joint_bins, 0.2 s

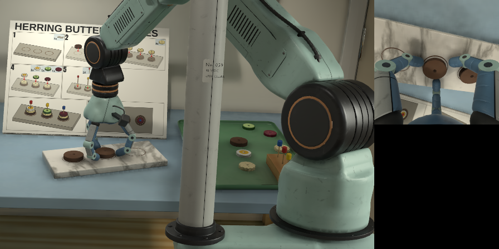R joints -37 48 80 -7 46 -49, 451 364 19, 0 0 -100, -1 100 0, 53, tips 0 -36 135, 30 17 135, -30 16 135. Torso joints 270. Base. Camera -916 326 604, 93 -11 -34, -9 -99 7

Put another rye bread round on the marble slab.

128 127 128 128 128 128 96 128 128 128 128 128 128 129 128 128 128 128 128 128
